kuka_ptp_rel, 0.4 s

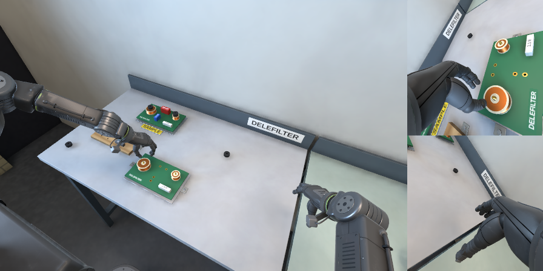R joints 115 79 -118 81 117 -56 -37, 524 -473 153, 0 0 -100, 86 50 0, 81, tips 13 -10 103, 18 89 104, 3 90 105, -11 90 102, -24 88 86. L joints 111 41 -129 112 73 -31 39, 507 104 75, -3 3 -100, -74 67 4, 30, tips 13 -18 104, 20 -61 105, 6 -61 105, -9 -34 55, -18 -33 50. Torso joints 699. Base. Camera 144 -328 731, 62 30 -72, 46 -89 2

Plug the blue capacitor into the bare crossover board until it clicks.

L: PTP_REL {A1 -16.85, A2 5.46, A3 21.39, A4 -25.51, A5 36.44, A6 -23.77, A7 -69.51}
